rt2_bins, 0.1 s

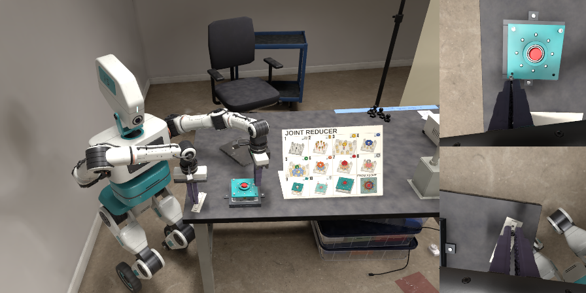R 426 9 61, 0 1 -100, -76 -65 -1, 7. L 604 207 120, 0 0 -100, -78 63 0, 3. Base. Camera 1173 -584 990, -57 59 -57, 74 67 -6

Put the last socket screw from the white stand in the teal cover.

0 128 128 140 128 128 128 255 128 128 128 128 128 128 255 128 128 128
